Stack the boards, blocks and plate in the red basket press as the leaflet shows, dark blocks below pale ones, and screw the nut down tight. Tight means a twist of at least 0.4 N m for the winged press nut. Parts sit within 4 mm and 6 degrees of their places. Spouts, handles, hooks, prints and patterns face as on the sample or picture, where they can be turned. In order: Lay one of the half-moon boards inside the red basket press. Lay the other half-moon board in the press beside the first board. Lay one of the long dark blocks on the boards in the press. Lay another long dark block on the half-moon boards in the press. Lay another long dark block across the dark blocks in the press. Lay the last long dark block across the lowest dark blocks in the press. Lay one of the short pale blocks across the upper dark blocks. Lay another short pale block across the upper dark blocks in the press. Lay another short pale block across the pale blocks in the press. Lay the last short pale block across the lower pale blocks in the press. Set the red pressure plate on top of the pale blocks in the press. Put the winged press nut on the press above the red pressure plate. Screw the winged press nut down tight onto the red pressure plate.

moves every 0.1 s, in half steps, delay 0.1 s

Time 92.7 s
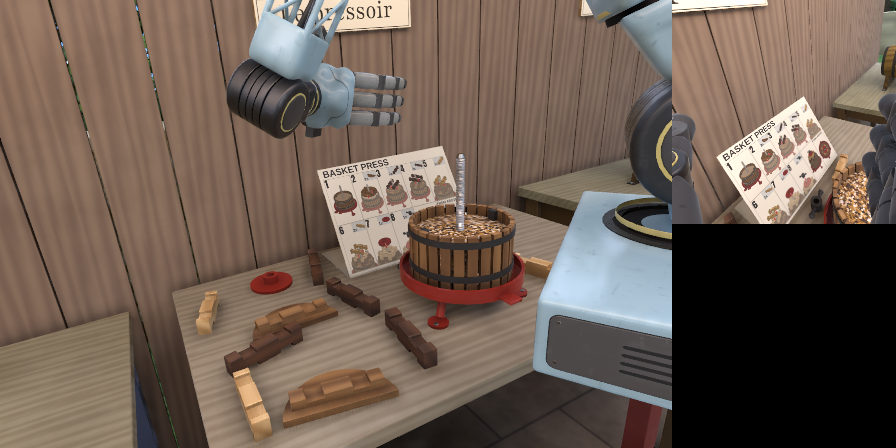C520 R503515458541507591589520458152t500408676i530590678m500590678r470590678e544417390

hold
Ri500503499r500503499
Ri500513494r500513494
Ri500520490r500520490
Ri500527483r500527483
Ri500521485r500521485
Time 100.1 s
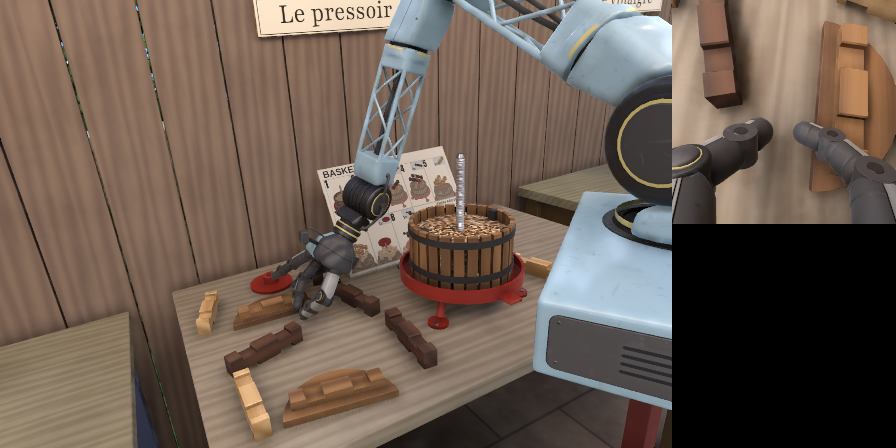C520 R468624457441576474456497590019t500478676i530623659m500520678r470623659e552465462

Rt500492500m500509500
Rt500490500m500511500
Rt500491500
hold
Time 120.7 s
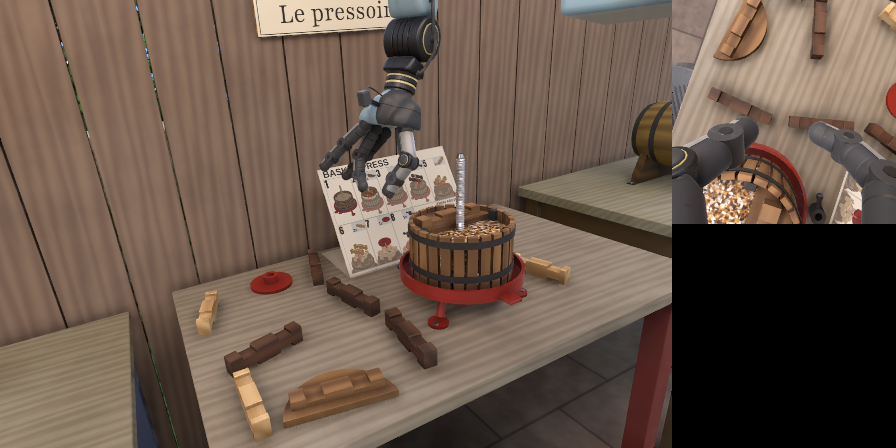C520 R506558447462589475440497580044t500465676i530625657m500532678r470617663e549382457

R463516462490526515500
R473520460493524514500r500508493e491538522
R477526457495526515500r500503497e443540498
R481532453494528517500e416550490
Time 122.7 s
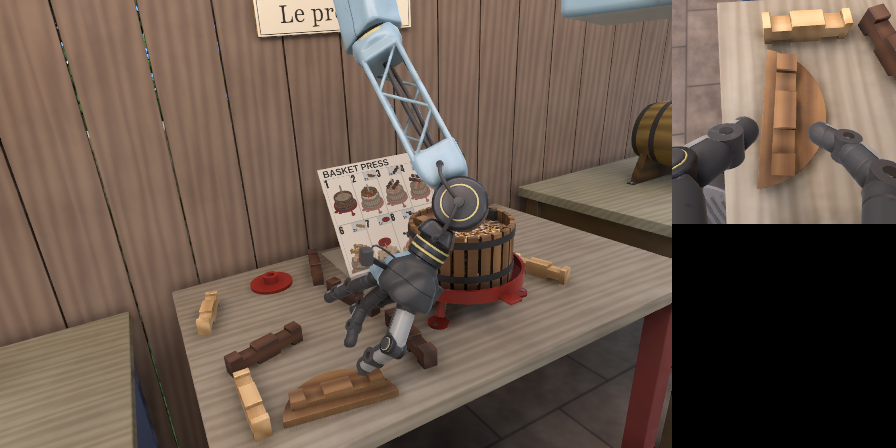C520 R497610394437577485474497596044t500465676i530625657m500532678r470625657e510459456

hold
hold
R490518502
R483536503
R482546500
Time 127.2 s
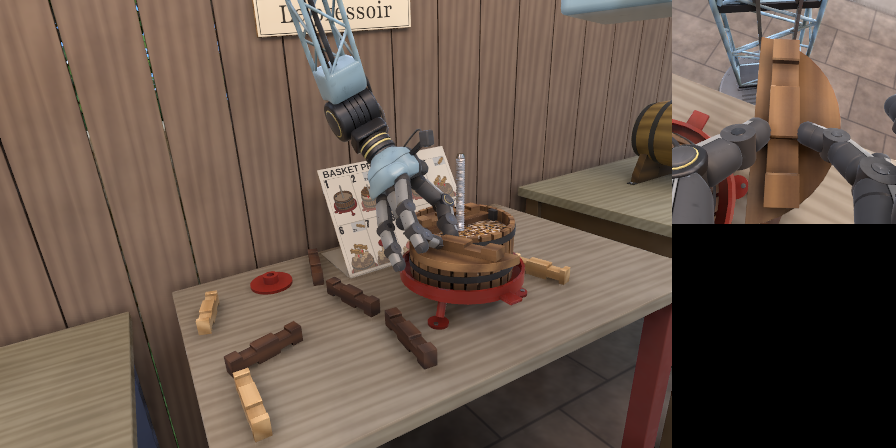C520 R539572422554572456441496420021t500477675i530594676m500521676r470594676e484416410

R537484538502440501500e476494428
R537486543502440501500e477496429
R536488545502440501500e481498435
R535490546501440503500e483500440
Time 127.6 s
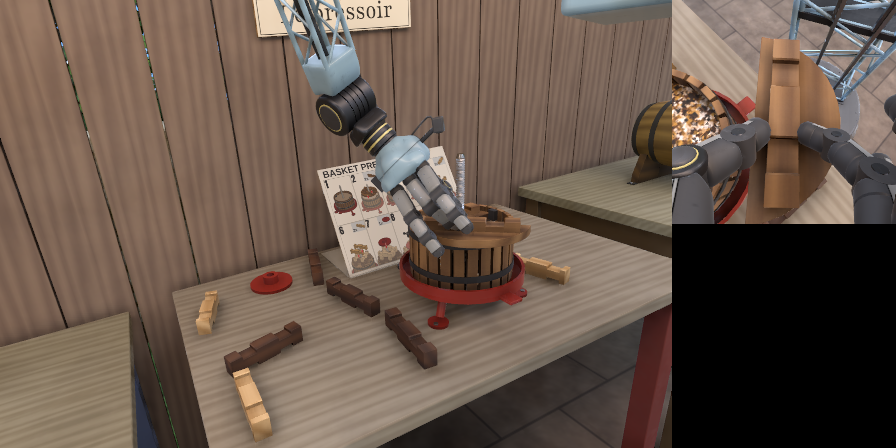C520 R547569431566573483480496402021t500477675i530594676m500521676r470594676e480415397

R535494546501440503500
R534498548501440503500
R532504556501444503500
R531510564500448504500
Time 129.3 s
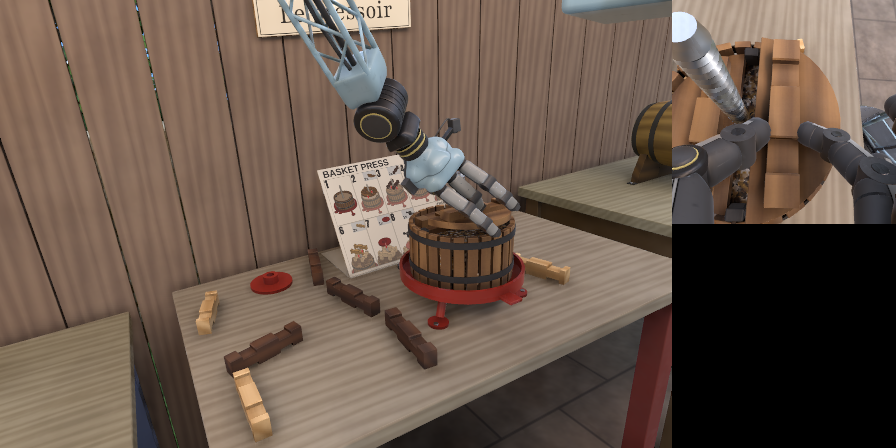C520 R556576456560575528543499410021t500477675i530594676m500521676r470594676e474428387

R499520502504500497500e492534485
R499520502e494528490
R498518499500500500500e498524499
R500520500
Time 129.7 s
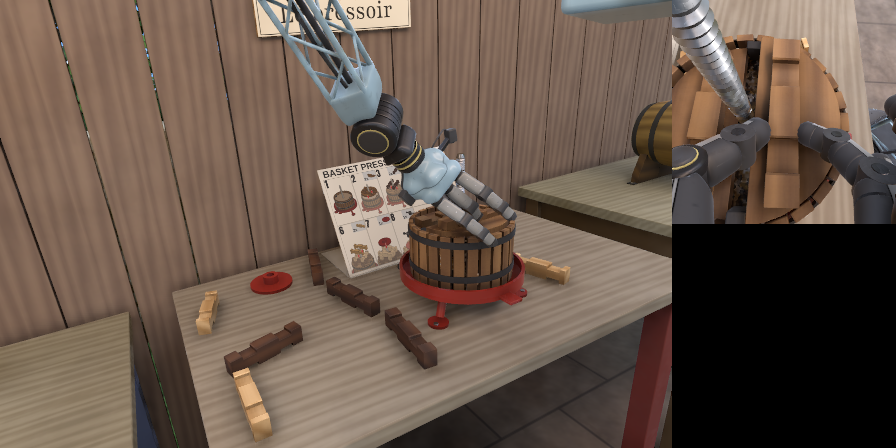C520 R555581456561574529543500410021t500477675i530594676m500521676r470594676e472435385

R502518501
R500516500t500524490m500466484
R500510500t500510497m500485495
R500502500t500499500m500499500
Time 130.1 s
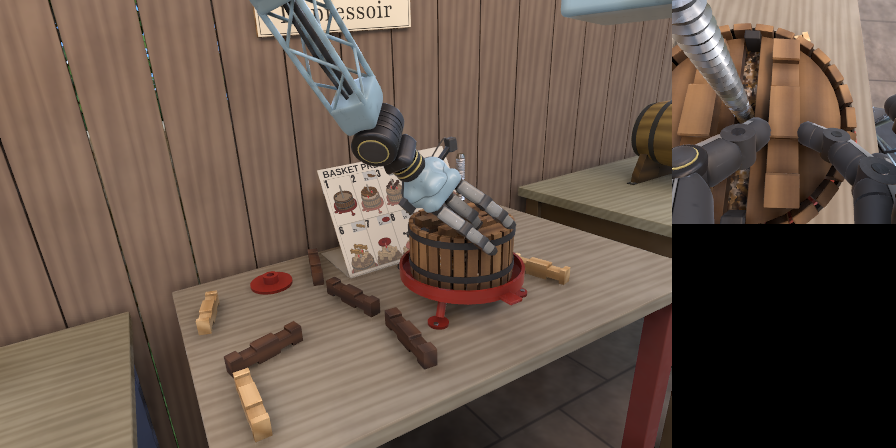C520 R555584456561574529543500410021t500476675i530594676m500521677r470594676e472438386

R500496500m500500499
R500492500t500499500m500500499
Rm500500499
Rt500498500i500504498m500502500r500504498
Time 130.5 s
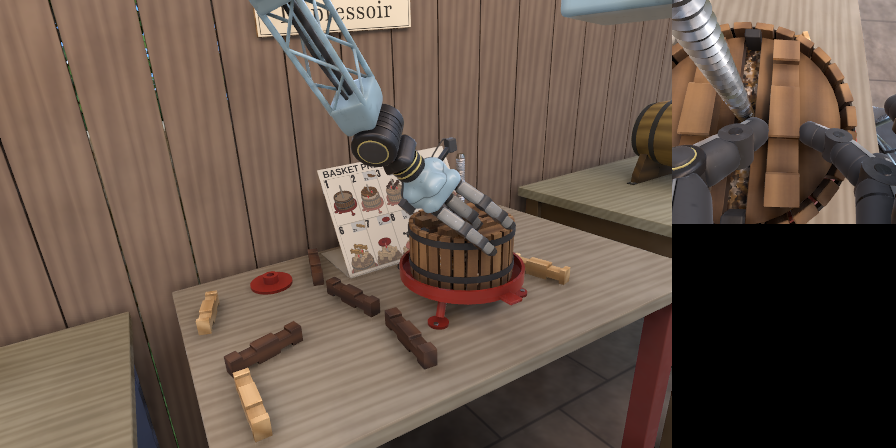C520 R555583456561574529543500410026t500474675i530594676m500523677r470594676e472437386

Rt500496500m500504501
Rt500496499m500503500
R500498500t500497500i500510495m500503500r500510495
R499490497i500517490m500502501r500516491
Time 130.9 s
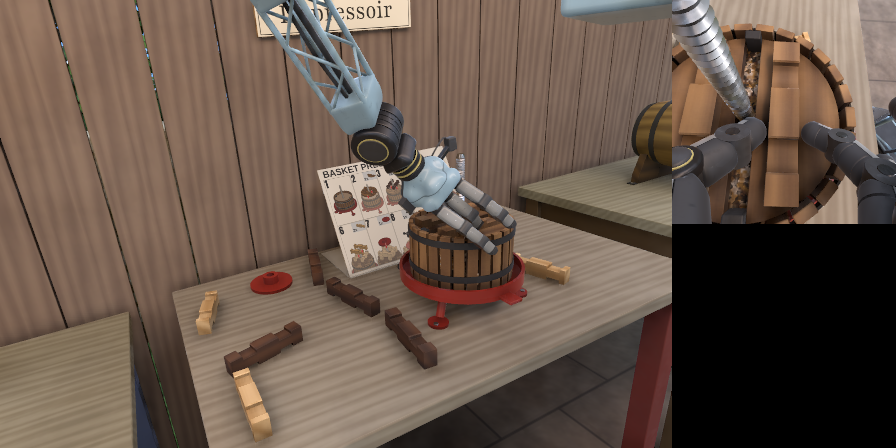C520 R555583456561574529543500410032t500471675i530598674m500527677r470598675e472436386

R495478493t500497501i500516491m500503501r500516490
R483464480496508507500t500495501i500512492m500505501r500516489e511438505
R470454465494516517500i500510493r500512491e527398531
R462458459490524524500i500509493e544376564
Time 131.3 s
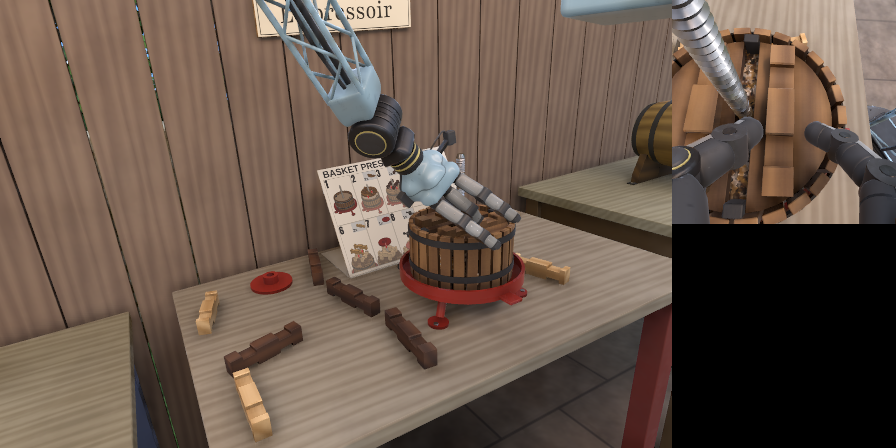C520 R553578453559576525539500408040t500467676i530616664m500531678r470619662e475424387

R458472459489530530500r500503497e561376593
R453484464489534535500e575386611
R449494473491532536500r500502498e578408612
R446500478492530534500i500501499r500504496e580428609
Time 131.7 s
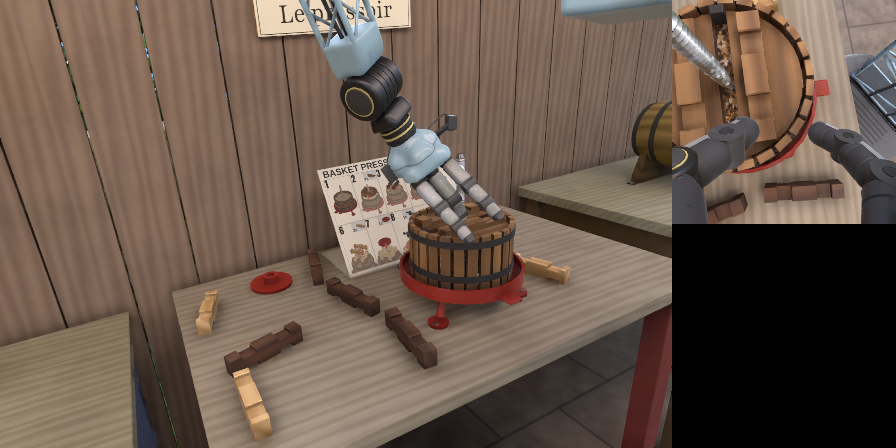C520 R543572444544589509519501402043t500466676i530624658m500532678r470621660e488401406

R444508486496530531500e580446609
R447512494498530530500e581462607
R446514500498528530500e584474606
R447518503500530531500e585486607
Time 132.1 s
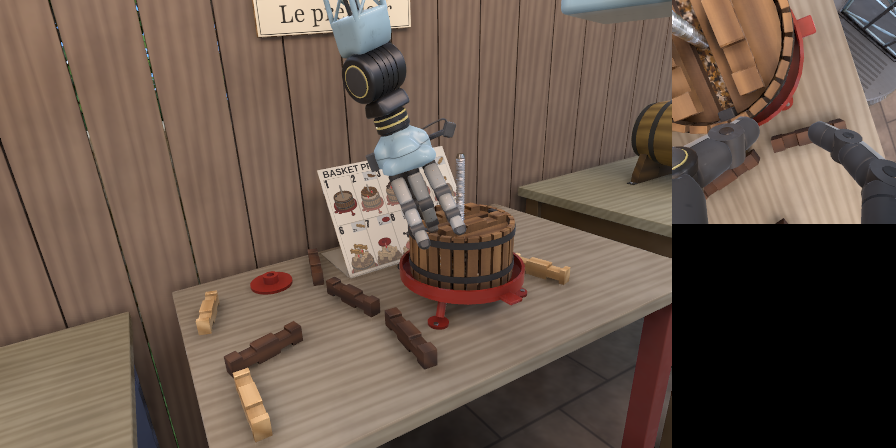C520 R531574441525597500497501400043t500466676i530624657m500532678r470622659e503393426

R445522508502530532500
R445526511503530530500
R440534517506536532500e581528602
R435544524511542537500e580548604
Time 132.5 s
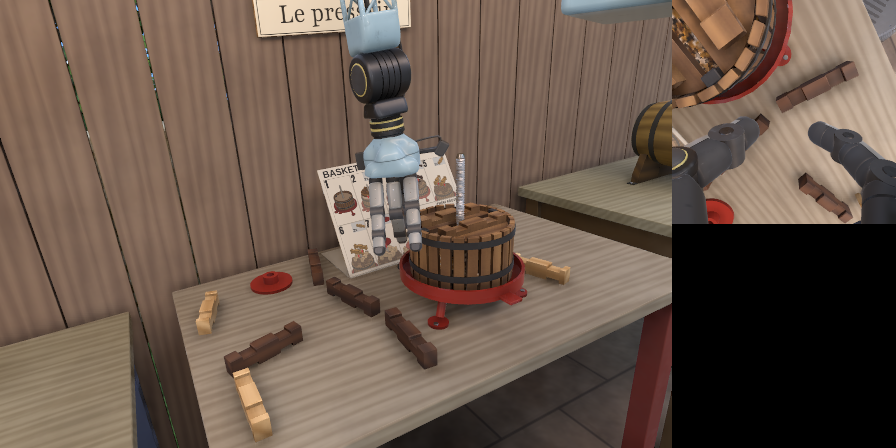C520 R517580444501600501471501404043t500466676i530624657m500532678r470622659e518395445

R435552533514544536500e577570605
R442560541516546535500e571588600
R454568549518548531500e564606592
R468574551521546530500e556620581
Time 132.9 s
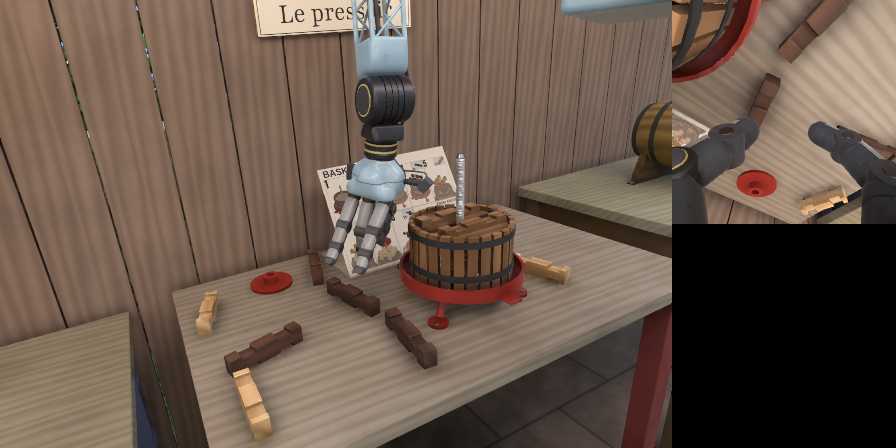C520 R506590451482598513444501417043t500466676i530624657m500532678r470622660e530412464

R480576550519540525500e544620564
R489576546515532519500e532616545
R495562533512520512500e518590527
R496544518508510506500e510558516
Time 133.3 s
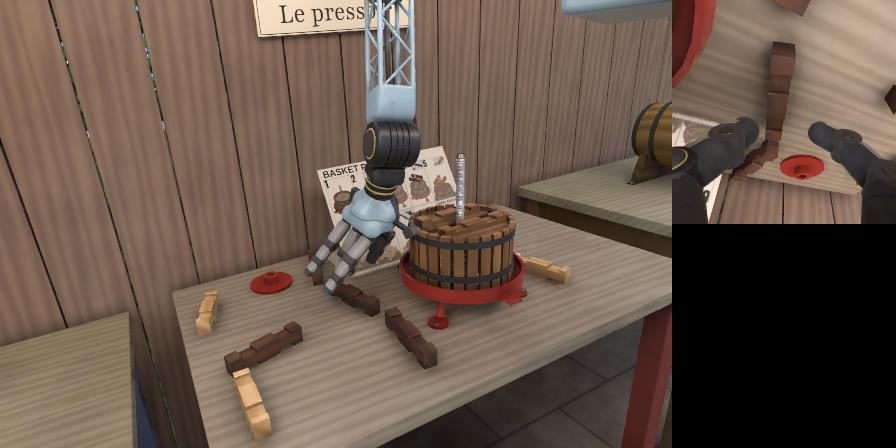C520 R502607462474591531423500436043t500466676i530624657m500532678r470622660e535434473

R498522508e504532506
hold
hold
hold
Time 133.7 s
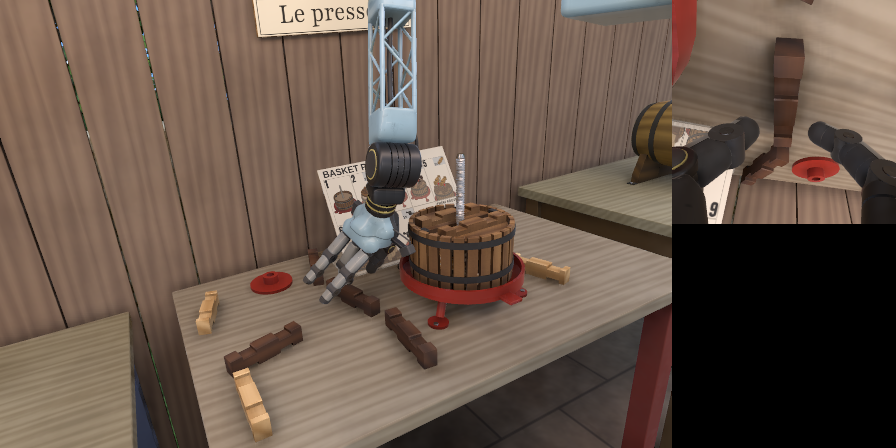C520 R501610463474591533422500437043t500466676i530624657m500532678r470622660e536438474

R495518502
R490538506497502501500
R489546508
R494542508500500500500e497544501
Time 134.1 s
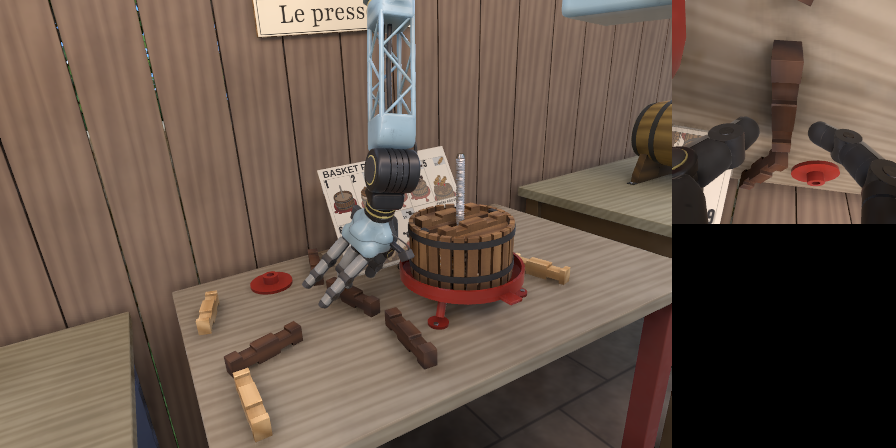C520 R500615464474591533422500438043t500466676i530624657m500532678r470622660e535443474

R496534504e499536502
R496528503t500502500m500498500r500503497e498530504
R496520503t500505500m500495500e498522499
R500516500t500509500m500492500e500518500
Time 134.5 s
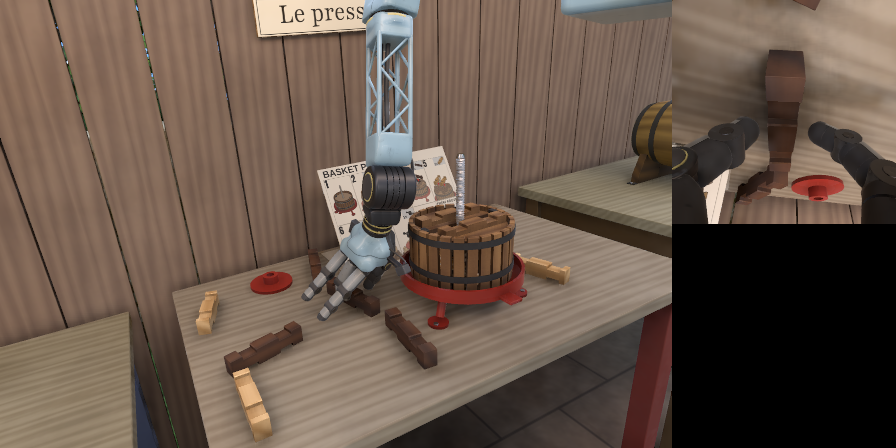C520 R499622465474591533422500438042t500466676i530624657m500531678r470621660e534450474

Rt500511500m500490500
Rt500504499i500499501m500494498r500503497
Rt500512496i500495505m500482493r500500499
Rt500521491i500493506m500468485r500497502
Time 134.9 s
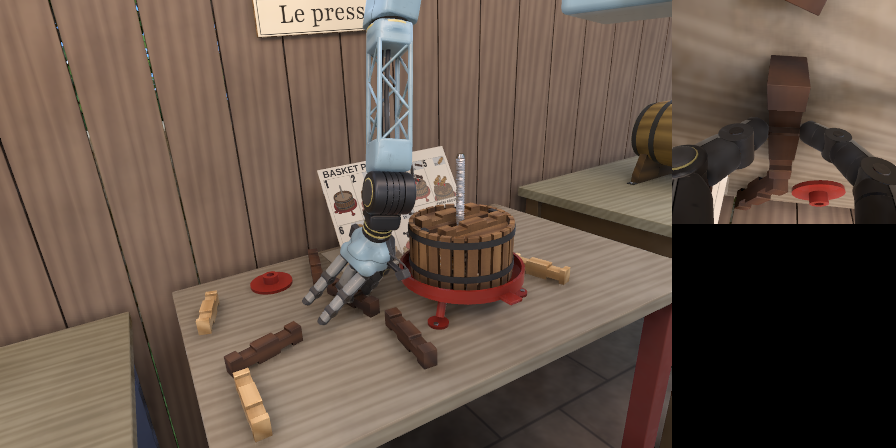C520 R499623465474591533422500438025t500474676i530624657m500523677r470620661e534451474

Rt500527487i500493506m500460479r500495504
Ri500492506r500495504
Rt500527488i500492506m500460479r500496502
Ri500492506r500497502
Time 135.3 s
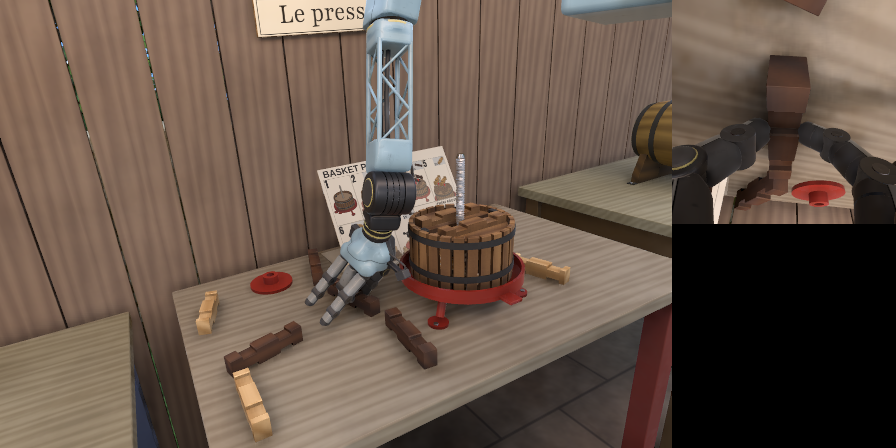C520 R499623465474591533422500438021t500477674i530615665m500521676r470611668e534451474

R500498500i500492505r500497502
R501490498i500494504r500494504
R501478498i500496502r500496503
R502460496i500495502r500498501
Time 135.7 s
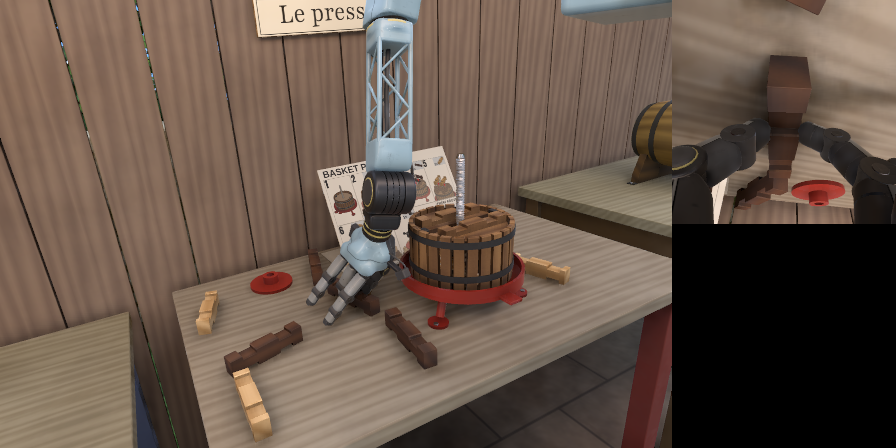C520 R499622465474591533422500438021t500477674i530606671m500521676r470606671e534448474

R506440492e505446498
R510420485i500495503r500501499e510426498
R515406478500502500500i500493503r500498501e510410494
R518402473498506499500e505406485
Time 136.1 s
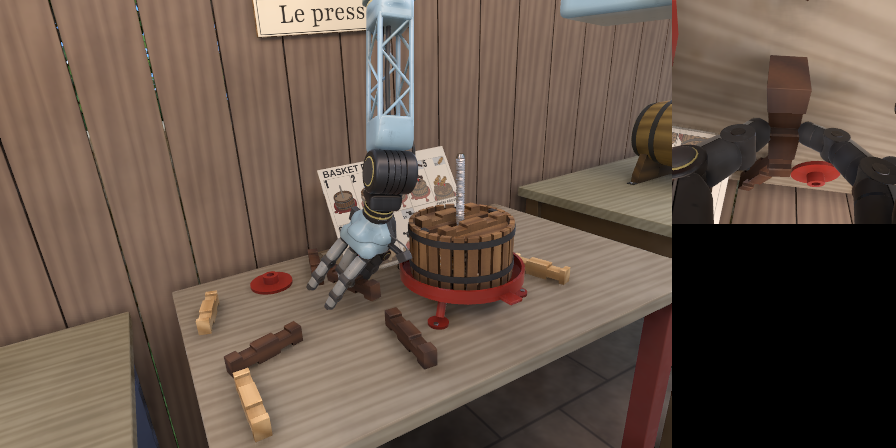C520 R501605462474591533421500438021t500477674i530599675m500521676r470605672e536433473

R520404469498508499500i500497501r500496502e505408480
R524404469499510497500i500499500e507406477
R531406469499510497500e513408478
R542414469498510499500r500497501e521418479
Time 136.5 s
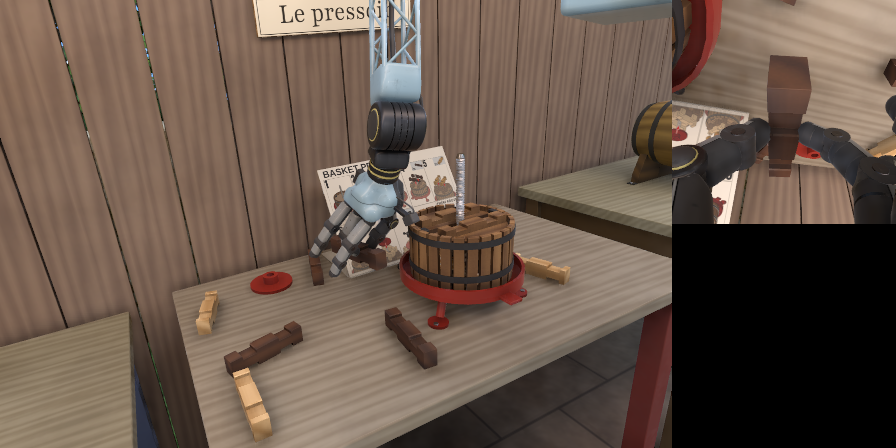C520 R506587457476591534418500443021t500477674i530595676m500521676r470601674e538413469

R556424472498512499500e533430487
R577446484500512500500r500497501e551454505
R592468499500510500500r500496502e564478518
R601482508500510500500e576492526
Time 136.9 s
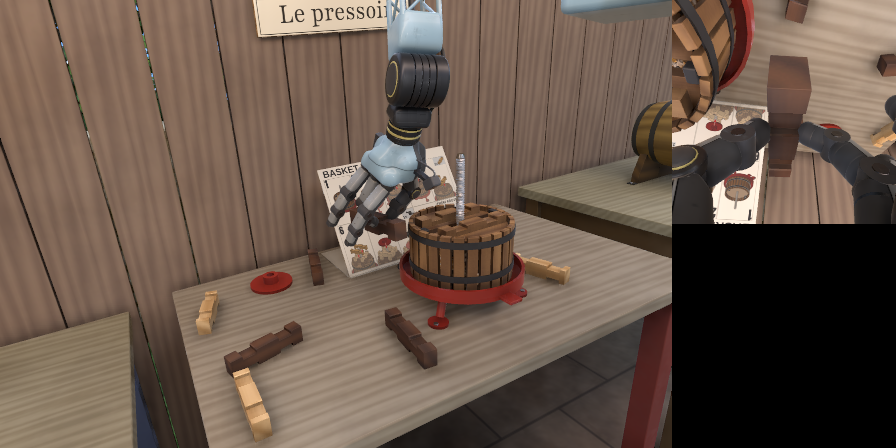C520 R522572452479591535413500450021t500477674i530595676m500521676r470597675e549402470

R601486512502512501500e580498528
R594490513502510501500e579502526
R585496513503508499500e573504525
R567502513
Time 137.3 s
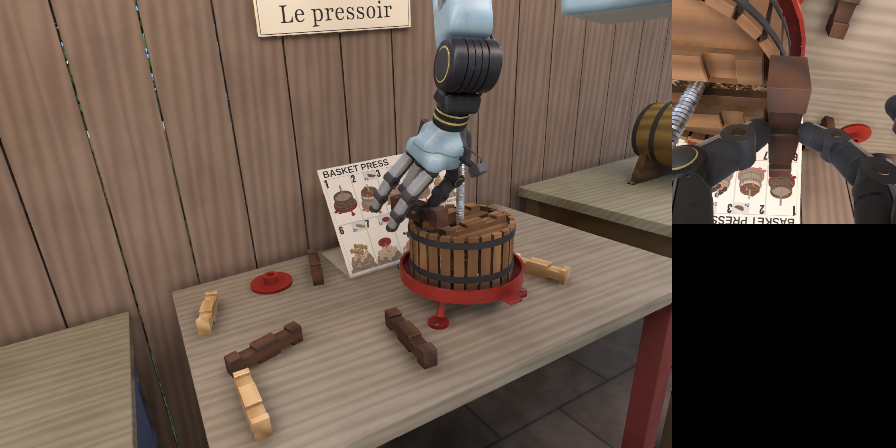C520 R540570455481591537410499456021t500477674i530595676m500521676r470595676e566402475

R549508509
R530512506
R516512503
R505506503
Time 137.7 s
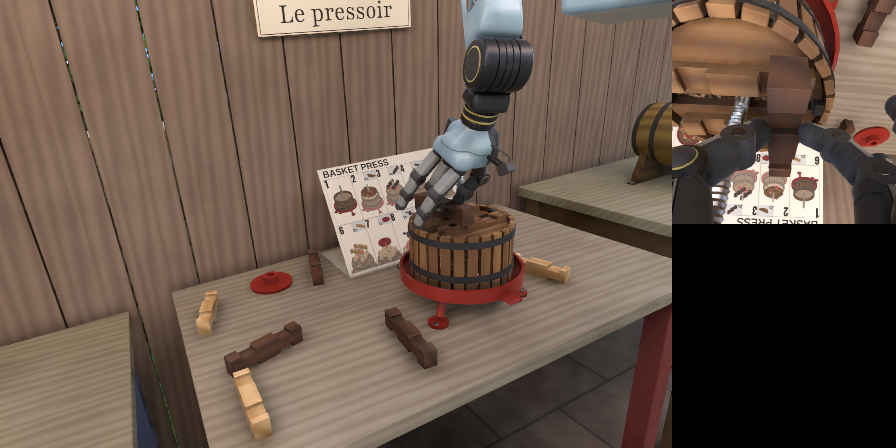C520 R550572457482591538410500457021t500477674i530595676m500521676r470595677e572405478

hold
R500498500
hold
R501500503
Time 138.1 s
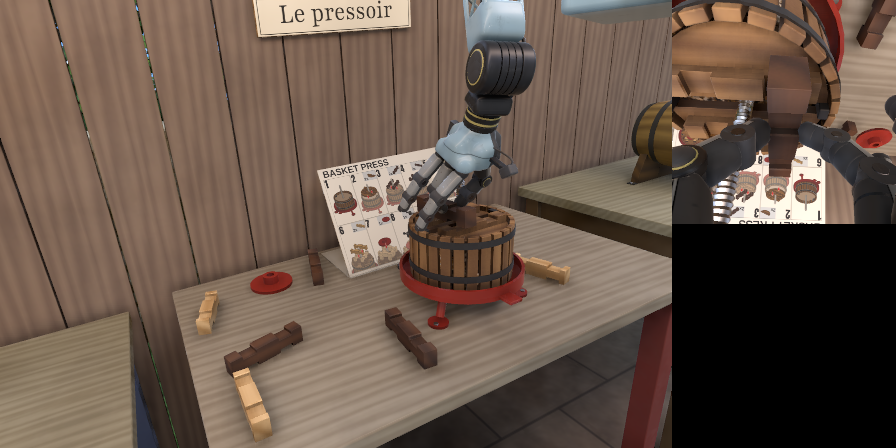C520 R550572457482591538410500457021t500477674i530595676m500521676r470595677e572405478

R504504506503500504500
R508508511505498507500
R507512508505498507500
R503516504503498504500
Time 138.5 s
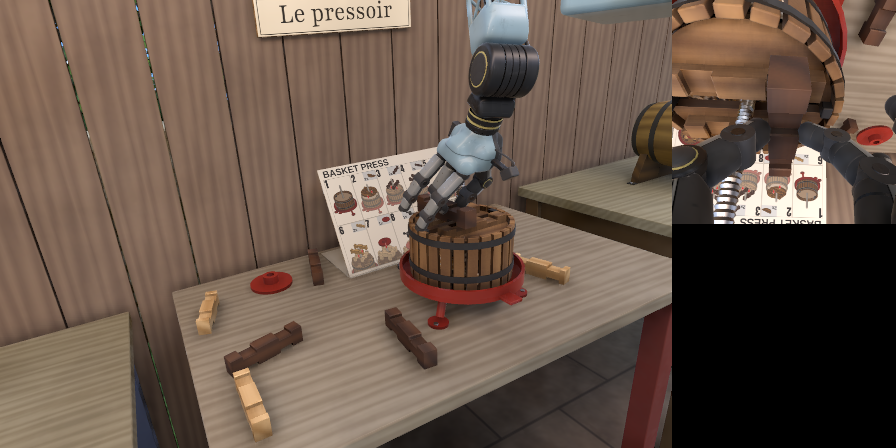C520 R552574459479589540410498456021t500477674i530595676m500521676r470595677e577409480

R500518500
R499518497e503524508
R501514498e504522506
R502512501t500520492m500469486e502516505
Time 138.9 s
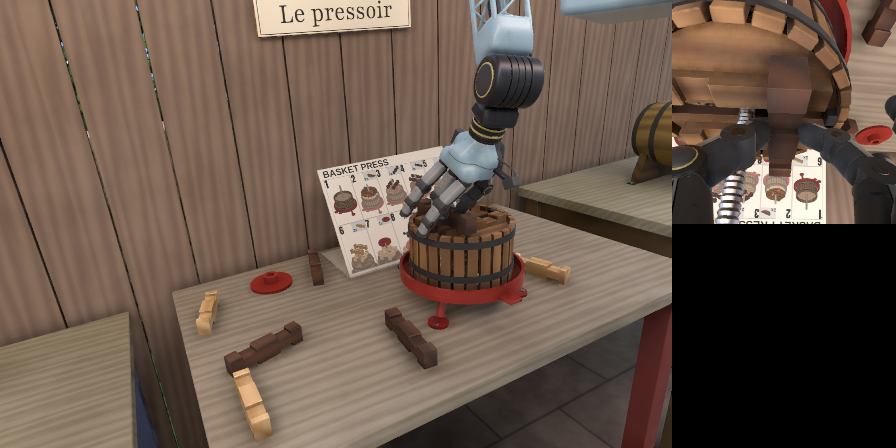C520 R551578459478589540410498456021t500477674i530595676m500521676r470595677e577413482

Rt500507498m500489497e499508502
Rt500499500m500499500
R500498500m500500499
R500496500m500500499
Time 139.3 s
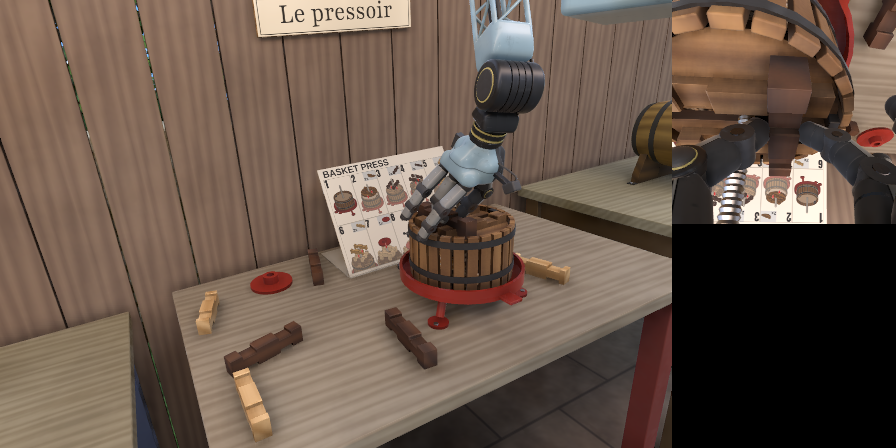C520 R552579459478589541410498456024t500475675i530595676m500523677r470595677e577414482

Rt500499500m500500499
Rt500497500i500502499m500502500r500502499
Rt500496500m500503500
hold
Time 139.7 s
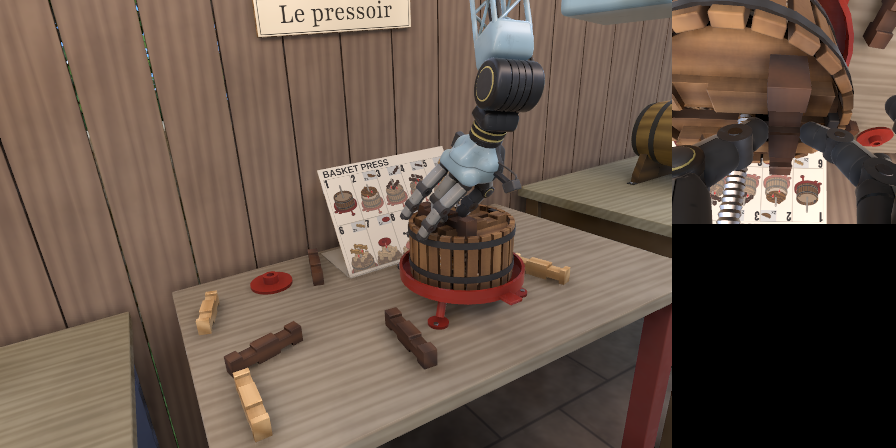C520 R552578459478589540410498456029t500472675i530596675m500525677r470596676e577414482

R498498499i500512494m500502500r500512493
R496486498t500498501i500516491m500502501r500517490
R488474496500502500500t500497501i500520488m500504501r500519488
R463462493496514498500t500495501i500517488m500505501r500516488e461450474
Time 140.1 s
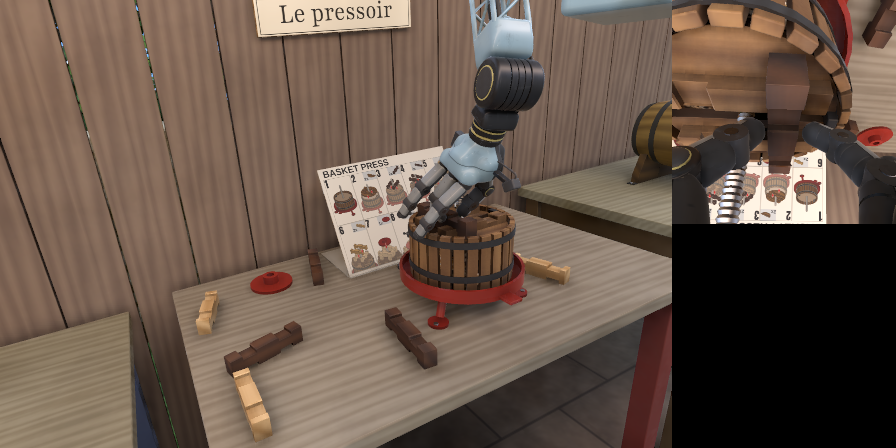C520 R550575458478589541410498456035t500470675i530612667m500528677r470612667e576410481

R435458492491528496500r500511491e433436460
R420468494487540494500i500507495r500507494
R419480493485546495500r500504497
R420490494483548498500i500502498m500501500e425460454
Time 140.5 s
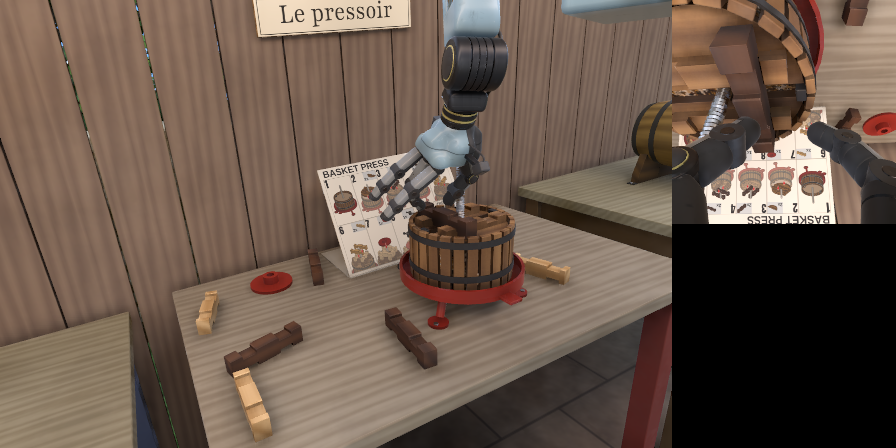C520 R538569457490592538403498478042t500466676i530623658m500532678r470623658e559398471

R420496494482550500500r500501499e435472459
R419506493480550499500e441484466
R414514489479550503500e446498473
R412524483477550506500e455514487
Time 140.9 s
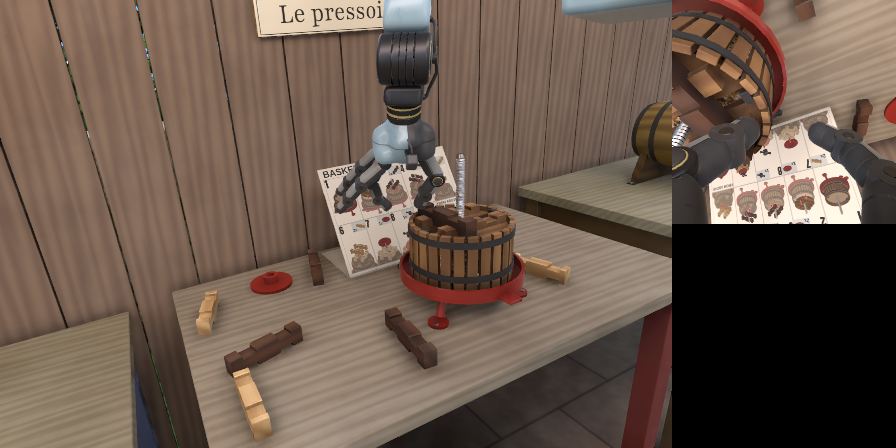C520 R521569455502596526401498515043t500466676i530624657m500532678r470624657e546394464

R412536479473550509500e470534503
R414550475471548513500e487554522
R418558473470544516500e506574538
R421562470470538521500e521584548
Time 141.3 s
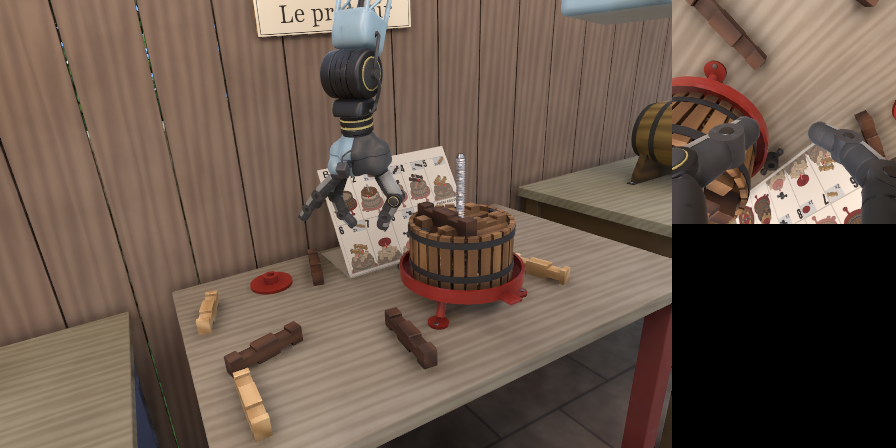C520 R499580449499600504415498553043t500466676i530624657m500532678r470624657e542405468

R422562468470534525500e526588546
R420560467468528529500e533592545
R416556467469524531500e540602546
R414552471471520532500
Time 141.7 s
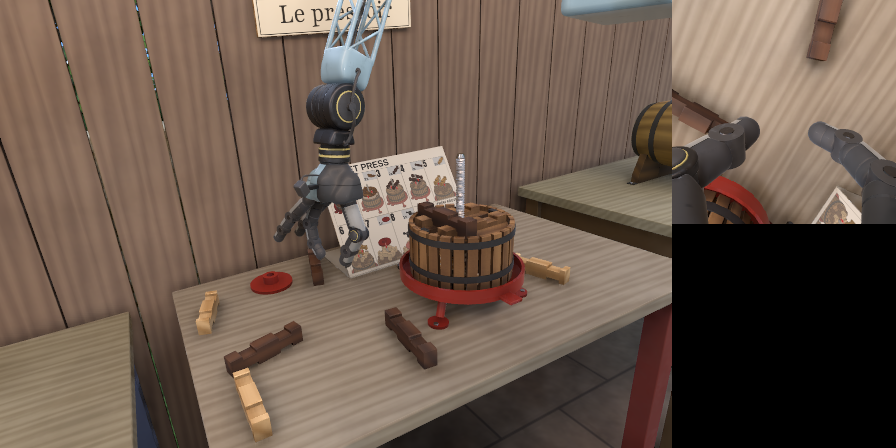C520 R483591442482597485428497569043t500466676i530624657m500532678r470624657e547425477

R414552471473516531500
R420554472480510526500
R429556476487506518500
R446550482492504512500
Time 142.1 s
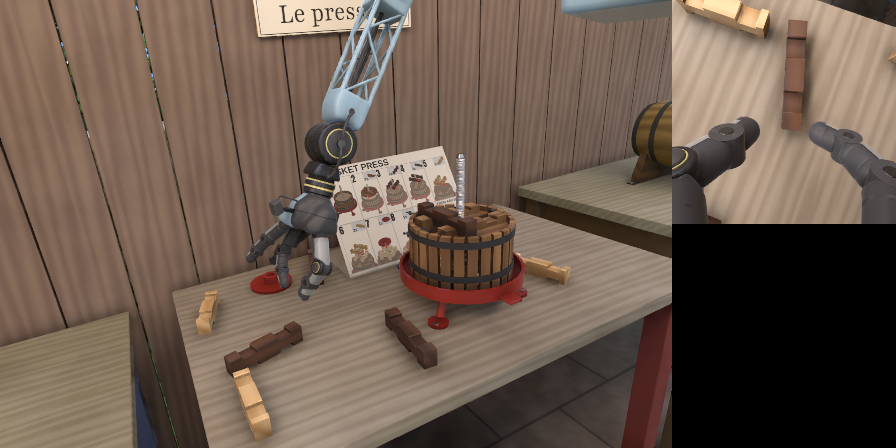C520 R464602435463589472436497577043t500466676i530624657m500532678r470624657e551449482

R470540489
R489524495
R497512496
hold
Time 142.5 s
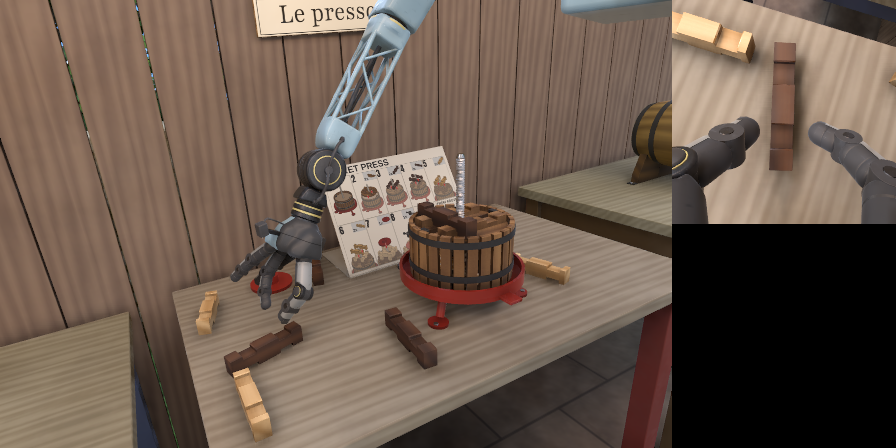C520 R458609433459586470437497578043t500466676i530624657m500532678r470624657e549457481

hold
hold
R498520499
R495538497500498500500
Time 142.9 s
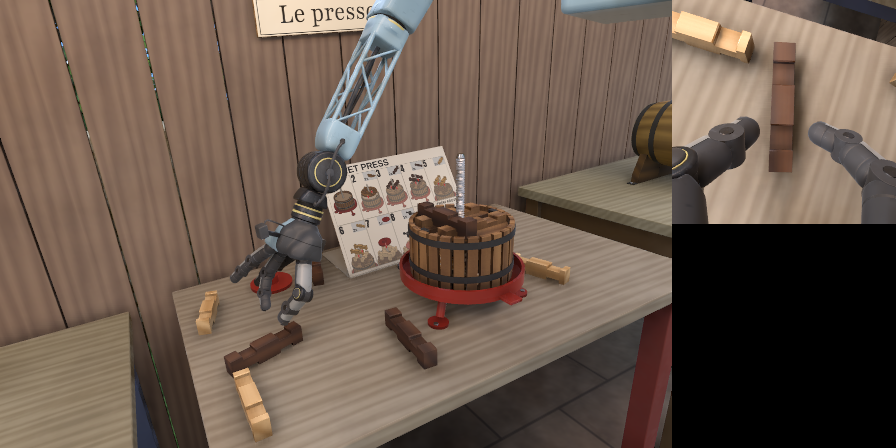C520 R458610433459586471437497578043t500466676i530624657m500532678r470624657e549458480

R491548496
R491544496
R494536495502500501500
R496530496t500502500m500499500
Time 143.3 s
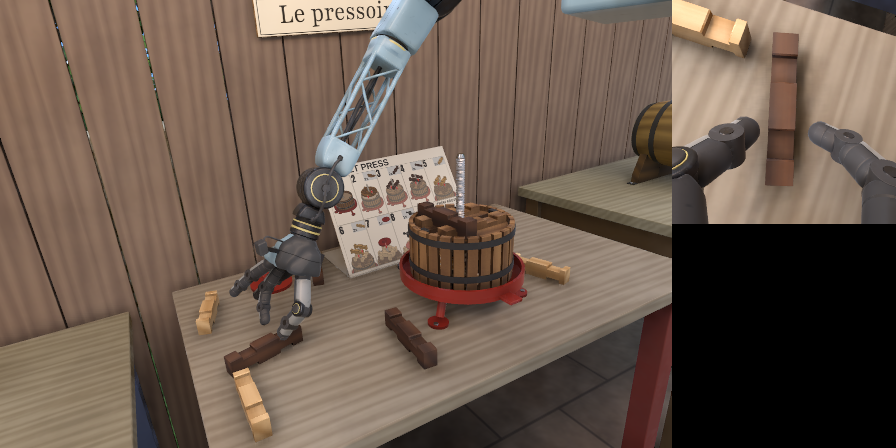C520 R457619432459586470436497577043t500466676i530624657m500532678r470624657e549468479

R498520499t500505500m500495500
R499514502t500508500m500492500
R499506502t500510500m500489500
Rt500504499i500500501m500495499r500500501
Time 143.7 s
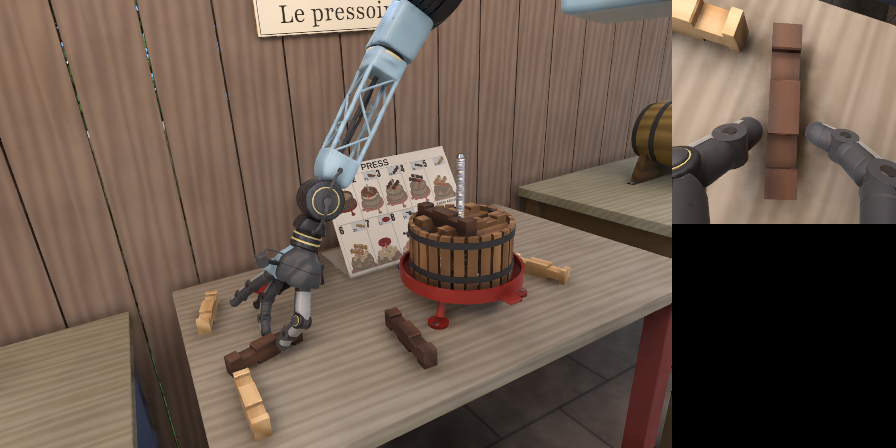C520 R456624432459586471436496577032t500471676i530624657m500527678r470624657e547471479

R500500500t500512496i500496503m500482494r500497503
Rt500521491i500493506m500469485r500493506
Rt500528487i500492506m500460478r500493506
Rt500527488i500492506m500461479r500492506
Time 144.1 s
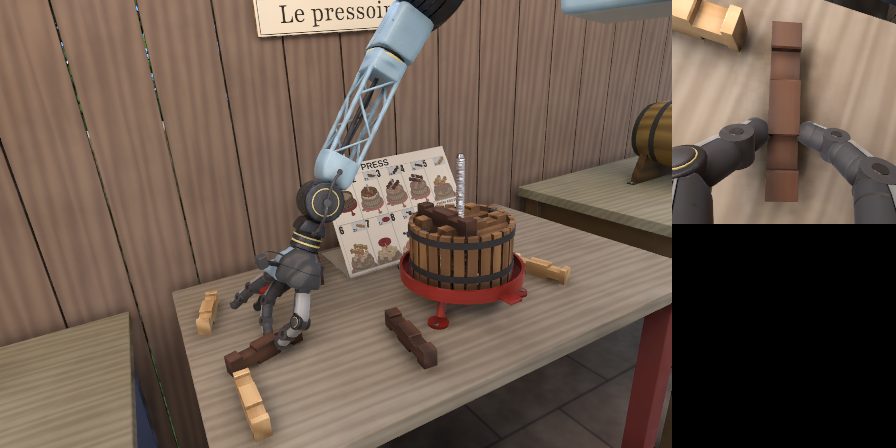C520 R456624432459586471436496577021t500476675i530620661m500521677r470620661e547471478

Rt500528488i500492506m500460479r500492506
Ri500492505r500492506
R500498500i500492505r500492505
R500490500i500492505r500492505e497488501
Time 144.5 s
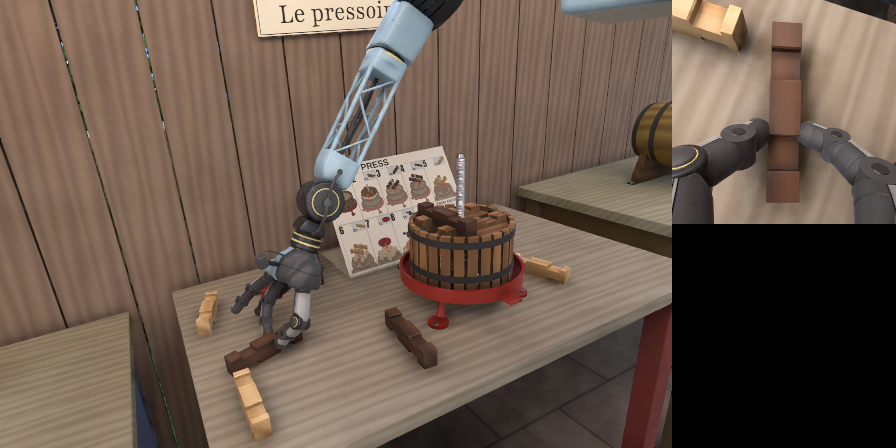C520 R456624432459586471436496577021t500477674i530608669m500521677r470610669e547470479

R502478501t500527488i500492505r500492505e495474502
R507458504501500498500i500492504r500492505e496450504
R513440506502502496500i500492504r500493504e516446512
R519438507504506493500e538458519
